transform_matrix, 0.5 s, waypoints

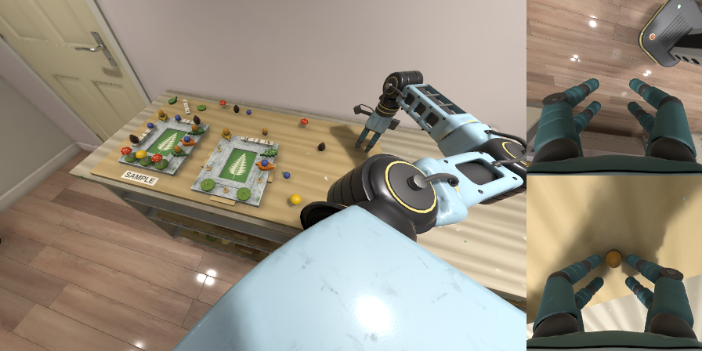R 157 -681 880, 0 0 -100, 9 -100 0, 32, tips 19 -24 131, 19 24 130, -19 24 131, -19 -24 131. L 310 399 971, 0 0 -100, -78 -63 0, 39, tips 19 27 131, 19 -28 131, -19 -28 131, -19 28 131. Base. Head -47 53. Camera 101 -55 1342, 41 -44 -80, -73 -68 0
right matrix: 0.996 0.092 0.000 0.157 0.092 -0.996 0.003 -0.681 0.001 -0.003 -1.000 0.880; gripper: 0.032; thumb: 0.019 -0.024 0.131; index: 0.019 0.024 0.130; middle: -0.019 0.024 0.131; ring: -0.019 -0.024 0.131
left matrix: 0.628 -0.779 -0.002 0.310 -0.779 -0.628 0.000 0.399 -0.001 0.002 -1.000 0.971; gripper: 0.039; thumb: 0.019 0.027 0.131; index: 0.019 -0.028 0.131; middle: -0.019 -0.028 0.131; ring: -0.019 0.028 0.131
base: 0.000 0.000 0.000
head: -0.820 0.929

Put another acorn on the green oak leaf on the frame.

right matrix: 0.996 0.092 0.003 0.157 0.092 -0.996 0.002 -0.681 0.003 -0.002 -1.000 0.879; gripper: 0.024; thumb: 0.019 -0.020 0.130; index: 0.019 0.017 0.129; middle: -0.019 0.017 0.129; ring: -0.019 -0.017 0.130
left matrix: 0.628 -0.779 -0.002 0.310 -0.779 -0.628 -0.001 0.400 -0.001 0.002 -1.000 0.971; thumb: 0.019 0.028 0.131; index: 0.019 -0.028 0.132; middle: -0.019 -0.027 0.131
